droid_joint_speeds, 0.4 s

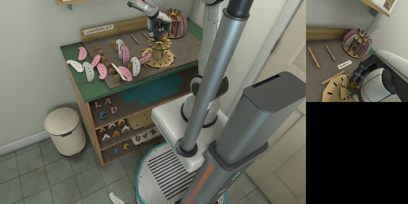R joints -5 8 115 -61 59 81, 595 -65 1010, 1 1 -100, 45 -89 0, 14, tips 22 48 176, 34 85 178, 9 83 178, -14 57 89, -30 56 80. Torso joints 533. Base. Camera -336 526 1699, 55 -37 -75, -49 -87 7

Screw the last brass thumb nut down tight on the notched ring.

[-0.04, 0.66, -0.91, -0.05, 1.62, 0.66, 1.00, 0.000, 0.000, 0.000, 0.000, 0.000, 0.000, 0.000, 0.000, 0.000, -0.002, 0.002, -0.013, -0.001, 0.004, -0.009, 0.000, 0.000, 0.000, 0.000]
